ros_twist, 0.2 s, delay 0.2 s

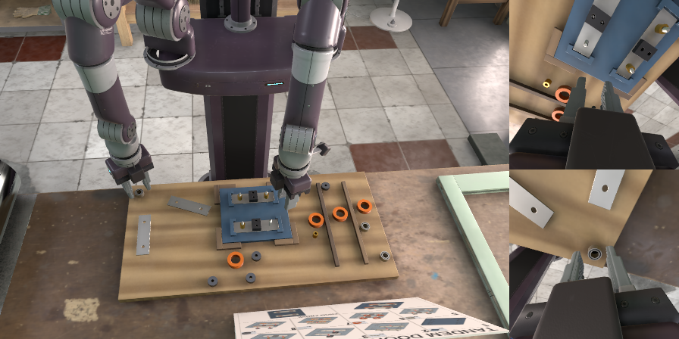R 316 -291 50, 0 0 -100, 51 -86 0, 36. L 403 79 87, 0 -1 -100, -95 -32 0, 26. Base. Camera 938 -75 899, -61 8 -79, 10 100 3

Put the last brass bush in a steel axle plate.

right_twist: {linear: {x: 0.000, y: 0.000, z: 0.000}, angular: {x: 0.00, y: 0.00, z: 0.00}}
right_gripper: {position: 0.036}
left_twist: {linear: {x: 0.121, y: 0.115, z: -0.092}, angular: {x: 0.02, y: -0.01, z: 1.07}}
left_gripper: {position: 0.026}
cmd_vel: {linear: {x: 0.000, y: 0.000}, angular: {z: 0.00}}
